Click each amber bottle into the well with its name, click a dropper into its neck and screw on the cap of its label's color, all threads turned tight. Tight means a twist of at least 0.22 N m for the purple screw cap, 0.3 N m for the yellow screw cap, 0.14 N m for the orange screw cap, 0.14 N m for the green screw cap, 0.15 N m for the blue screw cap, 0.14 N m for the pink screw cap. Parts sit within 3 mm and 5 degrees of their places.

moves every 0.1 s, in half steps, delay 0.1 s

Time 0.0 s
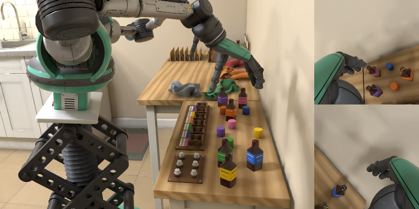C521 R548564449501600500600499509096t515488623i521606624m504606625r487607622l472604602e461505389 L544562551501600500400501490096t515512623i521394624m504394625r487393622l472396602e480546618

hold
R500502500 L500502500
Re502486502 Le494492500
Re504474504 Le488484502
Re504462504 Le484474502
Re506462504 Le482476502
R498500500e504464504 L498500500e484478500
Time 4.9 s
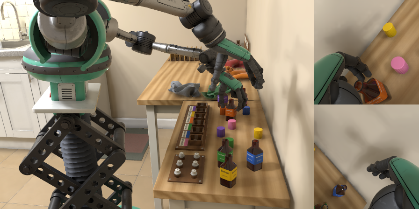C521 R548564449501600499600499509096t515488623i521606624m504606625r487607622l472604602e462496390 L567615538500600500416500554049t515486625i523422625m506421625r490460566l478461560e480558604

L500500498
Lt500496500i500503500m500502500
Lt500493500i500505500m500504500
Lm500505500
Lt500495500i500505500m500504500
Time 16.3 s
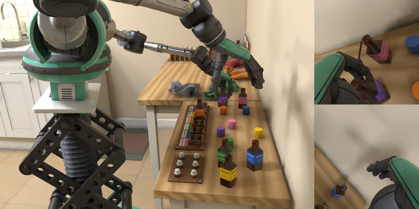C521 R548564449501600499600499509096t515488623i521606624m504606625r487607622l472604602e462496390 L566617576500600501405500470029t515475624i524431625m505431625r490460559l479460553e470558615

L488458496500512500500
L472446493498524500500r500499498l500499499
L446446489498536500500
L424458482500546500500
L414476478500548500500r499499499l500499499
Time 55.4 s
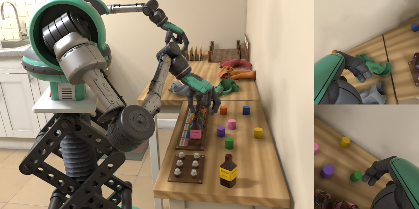C521 R532597488500600500594500467049t515514624i523579625m507579625r490540566l479539560e478581424 L518568600500600499400500490043t515482625i524424626m507424625r490460566l479461560e417521636

R519494370500528500500e456470421
R521498370500528500500e452464425
R519502370498528500500e452462429
R519504374498526500500e455456437
R517508380498524500500
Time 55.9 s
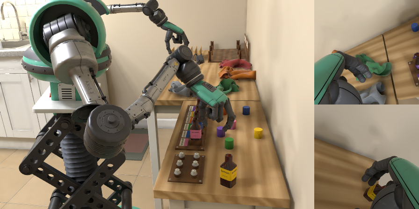C521 R537596455500600501584500445049t515514624i523579625m507579625r490540566l479539560e467572404 L518567600500600499400500490043t515482625i524424626m507424625r490460566l479461560e417521636

R518512396498520500500
R514516414498516500500
R509518440500510500500
R505518462500508500500
R502514482
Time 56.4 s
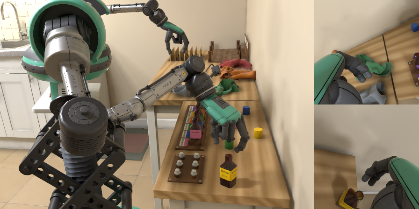C521 R541600433500600500575500434049t515514624i523579625m507579625r490540566l479539560e458563393 L518567600500600499400500490043t515482625i524424626m507424625r490460566l479461560e417521636

hold
R500500500
hold
hold
R500518500
R500540500
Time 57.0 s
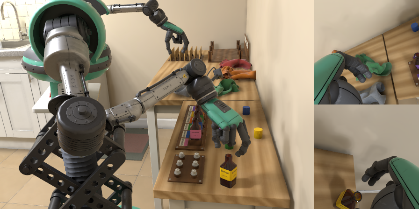C521 R541601432500600500574500433049t515514624i523579625m507579625r490540566l479539560e457563393 L518567600500600499400500490043t515482625i524424626m507424625r490460566l479461560e417521636

R500560500500502500500
R500564502
R500556502
R500540500e496506504
R500522498
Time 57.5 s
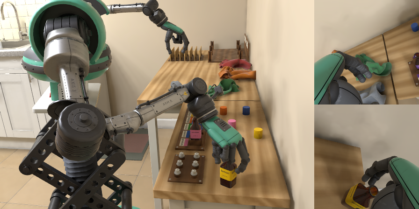C521 R541615432500600500574500432049t515514624i523579625m507579625r490540566l479539560e455567395 L518567600500600499400500490043t515482625i524424626m507424625r490460566l479461560e417521636

hold
hold
Rt500504500i500497500m500498500
Rt500506500i500495500m500495500
hold
Rt500505500i500495500m500495500
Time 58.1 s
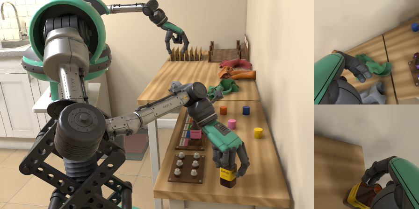C521 R541617432500600500574500432045t515517625i523576625m507577625r490540566l479539560e455567395 L518567600500600499400500490043t515482625i524424626m507424625r490460566l479461560e417521636

Rt500504500i500495500m500495500
Rt500504500i500495500
Rt500504500i500495500m500495500
Rt500501500i500499500m499500500
Rt501514496i499494498m499494498r500500499l500500499
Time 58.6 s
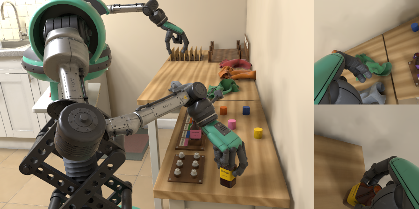C521 R541617432500600500574500432034t515522625i524570626m507571625r490540566l479539560e455567395 L518567600500600499400500490043t515482625i524424626m507424625r490460566l479461560e417521636

Rt502527491i499488496m499489495r500500497l500500497
Rt503535487i498483495m500484494l501500497
Rt503533488i498482495r500500497
Ri498481495m500483494r500500497l501501497
Ri498482495
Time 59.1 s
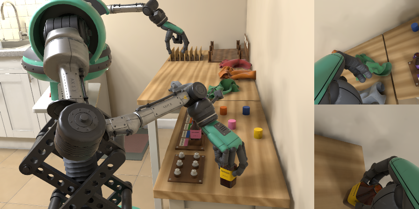C521 R541617432500600500574500432030t515525624i524570625m506570625r490540563l479539557e455567395 L518567600500600499400500490043t515482625i524424626m507424625r490460566l479461560e417521636

Rr500500497
Rt504534487m499484494r500500497l500500498
R500490502
R500474502
R500452504500498500500r500501498l500501498
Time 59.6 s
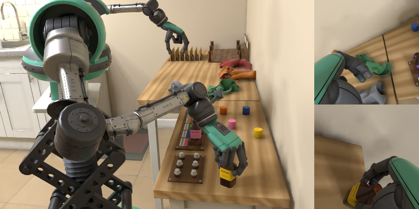C521 R541617432500600500574500432030t515525624i524569625m506569625r491540559l479540553e455567395 L518567600500600499400500490043t515482625i524424626m507424625r490460566l479461560e417521636

R500432510500496500500
R500414522500494500500
R499402540500492500500r499501499l500501499
R499400560500490500500
R498406580500488500500
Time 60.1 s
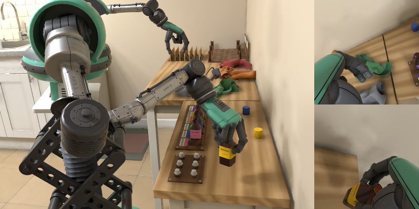C521 R541599436500600500576500435030t515525624i524569625m506569625r490541557l479541551e459565395 L518567599500600499400500490043t515482625i524424626m507424625r490460566l479461560e417521636

R498420590500488500500r500502499
R500436592500488500500e581498544
R500448594500488500500e590448520
R498456598500488502500e598408508
R498462602502490502500e596398520
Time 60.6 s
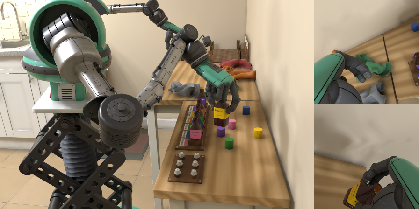C521 R540581458501600500582499443030t515525624i524569625m506569625r490543556l478542551e478565404 L518568600500600499400500490043t515482625i524424626m507424625r490460566l479461560e417521636

R498468610502488502500e591412542
R498474618502486502500e585428564
R497482626502486502500e578444580
R497488628502486500500e566456591
R497496628502486500500e558450593
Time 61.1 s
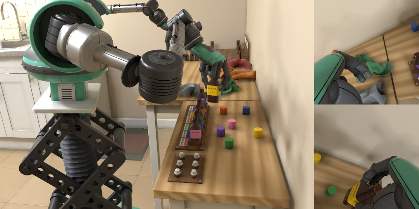C521 R540573486500600499588499452030t515525624i524569625m506569625r490543556l478542551e500544416 L518568600500600499400500490043t515482625i524424626m507424625r490460566l479461560e417521636

R497504626502486500500e550434595
R497512626502486500500e540424597
R499516626502486500500e528430601
R499526622502486500500e518464604
R499538620502486502500e508500604
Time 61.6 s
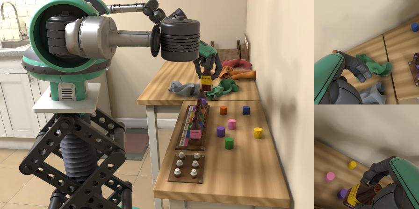C521 R540575517501600499593499463030t515525624i524569625m506569625r490543556l478542551e512529442 L518567600500600499400500490043t515482625i524424626m507424625r490460566l479461560e417521636

R496552616502486502500e500524600
R498560610504488500500e492530596
R496576594502488500500
R500584580502490498500e477562568
R499586556502490498500e475580547
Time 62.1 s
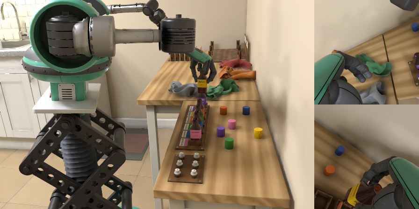C521 R539588545500600499596500473030t515525624i524569625m506569625r490543556l478542551e511532467 L518568600500600499400500490043t515482625i524424626m507424625r490460566l479461560e417521636

R499580536504492500500e475582527
R498564516e480562510
R500548506502498500500
R500528502502498498500
hold
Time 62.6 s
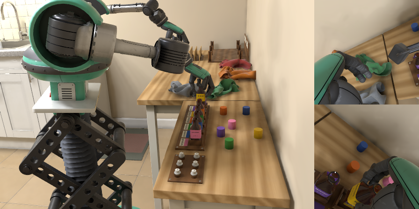C521 R539605554500600500598500479030t515525624i524569625m506569625r490543556l478542551e506548474 L518567600500600499400500490043t515482625i524424626m507424625r490460566l479461560e417521636

hold
R500500498i497482494
hold
hold
R498508500
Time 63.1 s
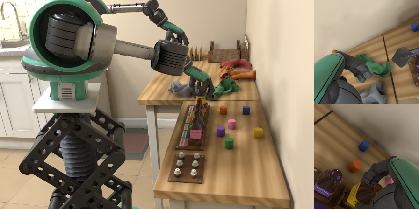C521 R540607554501600500598499479030t515525624i523569625m506569625r490543556l478542551e506549474 L518568600500600499400500490043t515482625i524424626m507424625r490460566l479461560e417521636

R498518500e494520500
R498528498e490528500
R500528498e490528500
R500528498
R500528500
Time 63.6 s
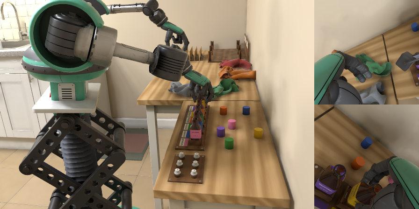C521 R539612554500600500598500479030t515525624i523569625m506569625r490543556l478542551e504553474 L518567600500600499400500490043t515482625i524424626m507424625r490460566l479461560e417521636

R500526500
R500528500e490520504
R500528498
R500522498
R500514498i499484495
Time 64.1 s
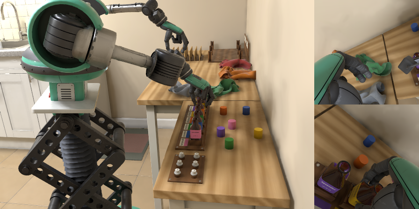C521 R540615554502600501598499479029t515524624i523568625m506568624r490543556l478542551e503556475 L517567599500600499400500490043t515482625i524424626m507424625r490460566l479461560e417521636

R500504498e494510498
R500496498e496508498
R500490498
R500490500
hold
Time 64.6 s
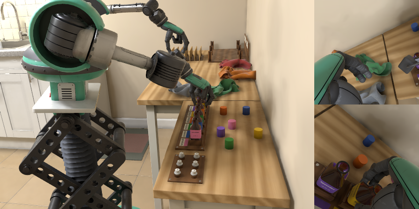C521 R539615554501600500598499479030t515524624i524568625m506569624r490543556l478542551e502557474 L518568600500600499400500490043t515482625i524424626m507424625r490460566l479461560e417521636

hold
Rt502527491i498488497m500489496
Rt501509498i499496499m500496499
Rt500499500i500501500m500501500
Rt500499500m500501500
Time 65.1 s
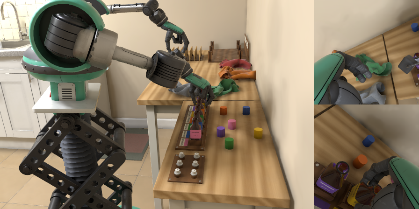C521 R539614554501600500598499479031t515522624i524569625m506569625r490543556l478542551e502557474 L518567600500600499400500490043t515482625i524424626m507424625r490460566l479461560e417521636

Rt500499500i500502500m500502500
R498500498t500499500i500502500m500502500
Rt500494500i500506500m500506500r500499501l500499501
Rt500495500i500506500r500499502
Rt500497499i500503500m500503500r500498506l500499504
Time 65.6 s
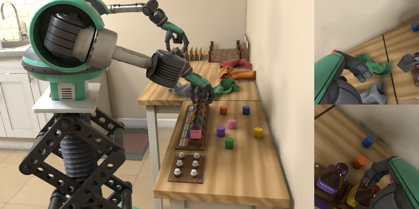C521 R539614554501600500598499479041t515518625i524573625m506574625r490542556l478541551e503557474 L518567600500600499400500490043t515482625i524424626m507424625r490460566l479461560e417521636

Rt500500499i500501500r500499504l500499504
Rt500501500l501499506
Rr500498503
Rr500498504l501499504
Rl500500502
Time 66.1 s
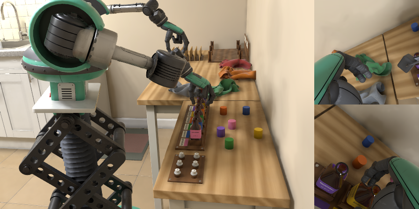C521 R539614554500600500598500479044t515517624i524576625m506576625r490540562l479539558e503557474 L518567600500600499400500490043t515482625i524424626m507424625r490460566l479461560e417521636

Rr500500502
Rr500501501
R500490500r500501501
R500472500r500501501
R500448500
R500426498
